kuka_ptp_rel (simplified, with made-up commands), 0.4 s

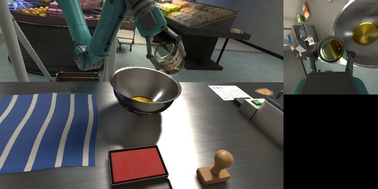R joints -26 35 111 12 -103 59, 908 352 1061, 51 48 -71, -24 -72 -65, 63. Camera 1292 149 1213, -79 28 -54, 25 96 14

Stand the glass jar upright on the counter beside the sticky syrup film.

PTP_REL {A1 -8.82, A2 2.98, A3 -4.29, A4 -12.52, A5 0.82, A6 -10.63}
GRIP(54.0)
